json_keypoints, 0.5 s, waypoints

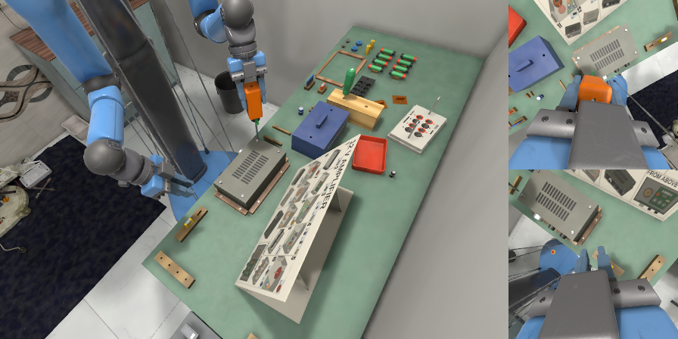R 382 -259 170, 36 39 -85, 72 -69 -2, 19. L 400 34 258, 28 -24 -93, -63 -78 1, 46. Base. Camera 782 -399 780, -39 39 -83, 80 59 -9
{"right": {"points": [339.4, -306.1, 271.3, 368.3, -245.5, 170.0, 396.2, -272.4, 169.2]}, "left": {"points": [366.1, 62.6, 369.2, 379.2, 8.6, 257.9, 420.7, 59.9, 257.4]}, "base": [0.0, 0.0, 0.000]}

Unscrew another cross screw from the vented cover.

{"right": {"points": [337.8, -305.6, 271.5, 366.9, -245.0, 170.2, 394.8, -271.9, 169.6]}, "left": {"points": [436.4, 64.0, 372.6, 453.9, 12.9, 261.8, 489.3, 56.6, 261.5]}, "base": [0.2, -0.6, 0.000]}
